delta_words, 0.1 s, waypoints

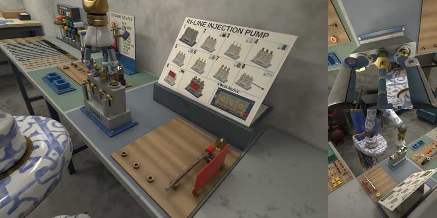R -193 246 602, 0 100 0, 6 0 -100, 26, tips 0 -21 146, 19 11 146, -18 11 146. Base. Camera 1237, 4 54 84, 100 -7 0

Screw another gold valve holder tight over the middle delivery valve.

R down 1 cw 15 open 3t500499500i501501500m499501500 B500500500
